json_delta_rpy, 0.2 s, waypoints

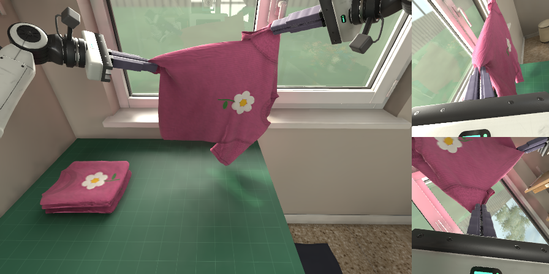R 725 -186 1272, 73 63 -27, -29 64 71, 3. L 729 156 1173, 55 -78 -31, -81 -41 -41, 4. Base. Head 0 35. Camera 158 0 1323, 82 0 -57, 0 -100 0

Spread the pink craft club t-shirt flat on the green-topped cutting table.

{"right": {"position": {"x": -13.0, "y": 3.0, "z": -10.0}, "grip": 0.00}, "left": {"position": {"x": -13.0, "y": 4.0, "z": -10.0}, "rotation": {"roll": -0.2, "pitch": 0.0, "yaw": 0.1}, "grip": 0.00}, "base": {"forward": -0.1, "left": 0.0, "turn_left": 0.0}, "head": {"pan": 0.0, "tilt": -0.1}}
